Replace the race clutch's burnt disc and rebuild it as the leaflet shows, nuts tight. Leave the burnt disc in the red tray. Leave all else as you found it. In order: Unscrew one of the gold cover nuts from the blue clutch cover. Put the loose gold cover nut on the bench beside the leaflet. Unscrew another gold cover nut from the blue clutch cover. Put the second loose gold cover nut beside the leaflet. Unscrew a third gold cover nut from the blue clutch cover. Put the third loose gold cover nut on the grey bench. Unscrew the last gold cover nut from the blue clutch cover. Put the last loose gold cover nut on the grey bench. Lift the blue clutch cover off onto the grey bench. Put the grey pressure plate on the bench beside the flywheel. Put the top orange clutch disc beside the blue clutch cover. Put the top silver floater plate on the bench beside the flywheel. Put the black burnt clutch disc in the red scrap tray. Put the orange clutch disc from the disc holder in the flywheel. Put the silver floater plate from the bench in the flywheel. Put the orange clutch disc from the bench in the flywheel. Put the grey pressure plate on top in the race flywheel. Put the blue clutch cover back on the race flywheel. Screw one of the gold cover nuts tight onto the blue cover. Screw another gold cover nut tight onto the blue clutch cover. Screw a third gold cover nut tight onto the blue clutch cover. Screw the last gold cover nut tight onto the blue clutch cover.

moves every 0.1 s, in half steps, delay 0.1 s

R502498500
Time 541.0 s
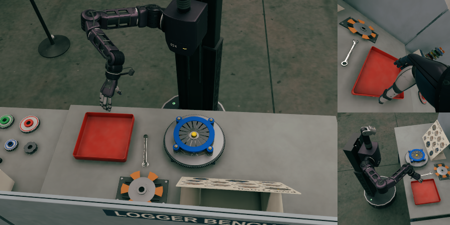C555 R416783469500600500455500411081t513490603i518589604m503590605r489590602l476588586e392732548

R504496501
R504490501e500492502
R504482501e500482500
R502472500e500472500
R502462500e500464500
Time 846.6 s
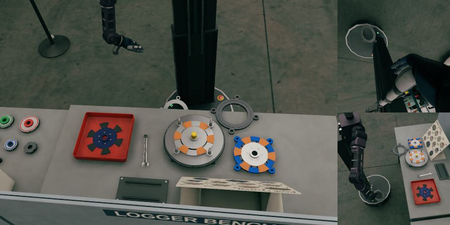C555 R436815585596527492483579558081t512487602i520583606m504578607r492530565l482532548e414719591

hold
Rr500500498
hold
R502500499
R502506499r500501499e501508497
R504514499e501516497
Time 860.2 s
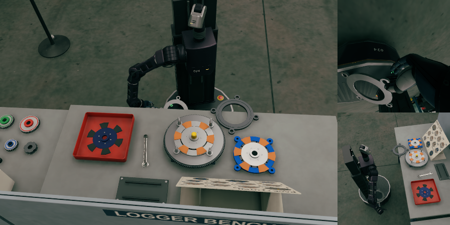C555 R442960585596526491484581557034t512516605i520562605m505562606r492534556l482533550e423865590

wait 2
R509500501500502500500
R515502500499502498500
R520502501499502496500
R522502500498502494500
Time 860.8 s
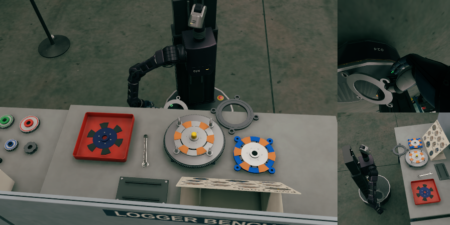C555 R443960585596525490485581557034t512516605i520562605m505562606r492534556l482533550e423865590

R523502499
R526502496
R526502494
R526502494
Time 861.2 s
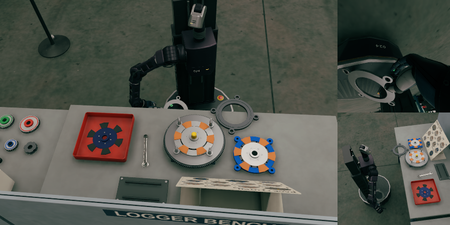C555 R448961585597523489487582556034t512516605i520562605m505562606r492534556l482533550e425866591

R525502497
R525502497
R523502497
R520502496
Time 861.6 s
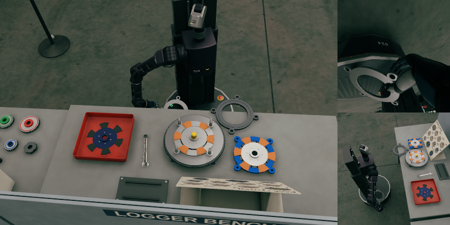C555 R453961584597523489487582556034t512516605i520562605m505562606r492534556l482533550e425866592

R516502496
R516500496
hold
hold
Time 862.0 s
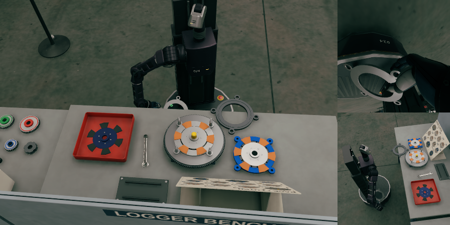C555 R456962583597523489487582556034t512516605i520562605m505562606r492534556l482533550e425867592

hold
Rt500506500i500496500m500494500
hold
Rt500506500i500496500m500494500
Rt500505500i500496500m500494500
